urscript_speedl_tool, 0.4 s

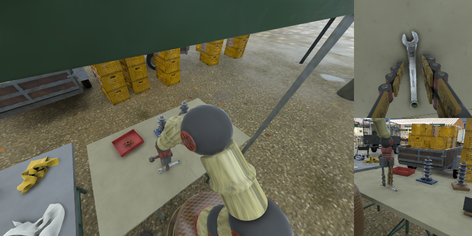R -74 829 349, -1 100 0, -45 -1 89, 34. Base. Camera 859, 0 71 70, 100 0 0

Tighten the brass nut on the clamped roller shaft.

speedl(in_tool([-0.001, -0.001, 0.024, 0.00, 0.00, 0.00]), a=5)
rq_move(200)
set_base([0.000, 0.000, 0.000])
